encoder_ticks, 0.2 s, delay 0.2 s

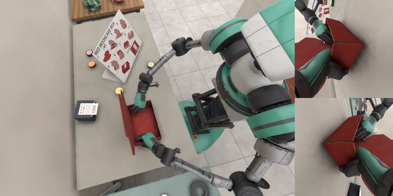R joints 45 38 -48 96 65 -47 -71, 578 -83 811, 61 2 -79, -6 100 -2, 4, tips 15 34 125, 21 54 126, 4 54 125, -12 53 122, -27 52 110. L joints 38 45 -41 101 67 -47 -72, 567 139 813, 61 2 -79, -1 100 2, 4, tips 14 -33 124, 20 -52 125, 5 -52 125, -12 -52 121, -27 -51 109. Torso joints 230. Base. Camera 530 229 1639, -5 -41 -91, -98 19 -3
2556,2484,1501,3139,2790,1510,1235,4,15,34,125,21,54,126,4,54,125,-12,53,122,-27,52,110,2481,2563,1577,3196,2807,1516,1234,4,14,-33,124,20,-52,125,5,-52,125,-12,-52,121,-27,-51,109,230,0,0,2048

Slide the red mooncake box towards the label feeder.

2554,2487,1503,3144,2789,1511,1239,0,17,56,116,20,42,120,4,50,123,-12,51,121,-27,50,109,2478,2565,1578,3202,2803,1519,1239,0,15,-52,117,20,-42,120,5,-47,123,-12,-50,120,-28,-50,108,230,24,9,2046
